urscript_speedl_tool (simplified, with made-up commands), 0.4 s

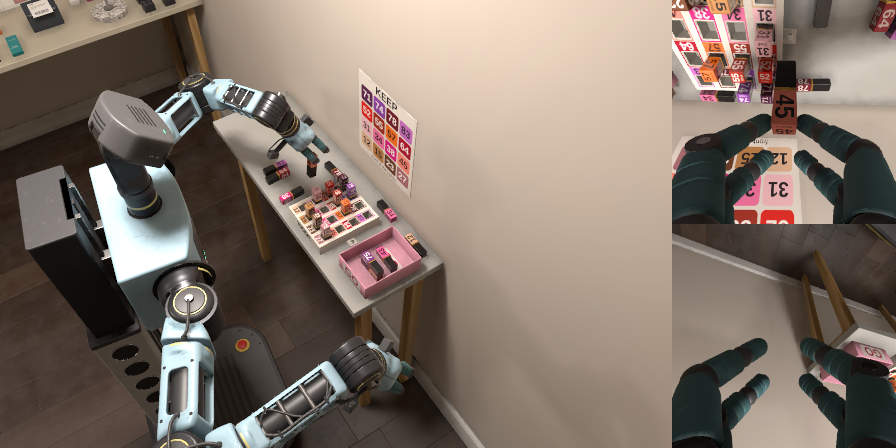R 60 1042 472, 28 88 37, -80 0 60, 27, tips 19 -22 131, 19 21 131, -19 21 131, -19 -21 131. L -91 1040 1076, 42 86 28, -55 0 83, 18, tips 19 17 131, 19 -17 131, -19 -17 131, -19 17 131. Base. Camera 1228, -3 78 62, 100 4 0

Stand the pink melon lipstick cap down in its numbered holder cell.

right: speedl(in_tool([0.001, -0.002, 0.000, 0.00, 0.00, 0.00]), a=5)
right: rq_move(194)
right: set_thumb([0.000, 0.000, 0.000])
right: set_index([0.000, 0.000, 0.000])
right: set_middle([0.000, 0.000, 0.000])
right: set_ring([0.000, 0.000, 0.000])
left: speedl(in_tool([0.046, -0.255, 0.030, 0.00, 0.11, 0.04]), a=5)
left: rq_move(219)
left: set_thumb([0.000, 0.000, 0.000])
left: set_index([0.000, 0.000, 0.000])
left: set_middle([0.000, 0.000, 0.000])
left: set_ring([0.000, 0.000, 0.000])
set_base([0.000, 0.000, 0.000])
